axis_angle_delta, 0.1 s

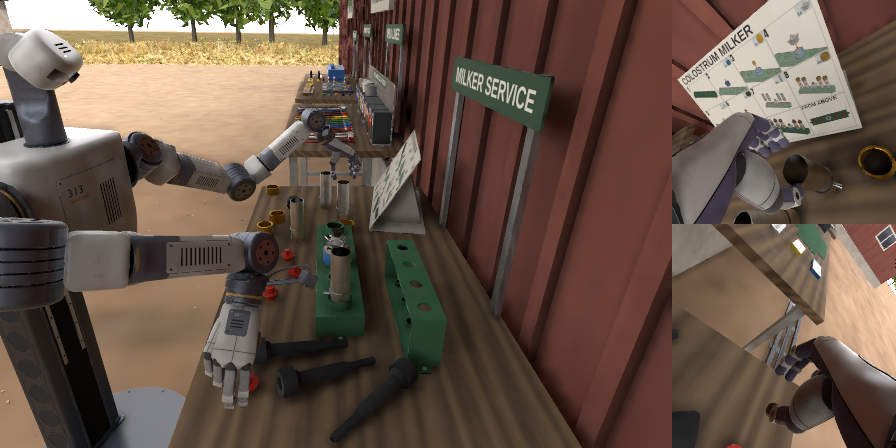R 540 -217 100, -11 -2 -99, 19 -98 0, 36, tips 15 21 125, 24 72 126, 6 72 125, -10 40 66, -22 39 59. L 519 689 165, 0 0 -100, -87 -49 0, 54, tips 15 -14 124, 21 -82 125, 4 -84 125, -12 -83 122, -28 -86 109. Base. Camera 797 -680 641, -20 88 -43, 97 22 1

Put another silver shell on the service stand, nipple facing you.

right position: 0.0 0.0 0.0; gripper: 3.6; thumb: 0.0 -0.1 -0.1; index: 0.0 0.0 0.0; middle: 0.0 0.0 0.0; ring: 0.0 0.0 0.0; little: 0.0 0.0 0.0
left position: -0.1 -0.1 -1.6; rotation: 0.00 0.00 1.00 1.0; gripper: 5.7; thumb: 0.0 0.3 0.0; index: 0.0 -0.1 -0.1; middle: 0.0 0.1 0.0; ring: 0.0 0.0 0.0; little: 0.0 0.0 0.0
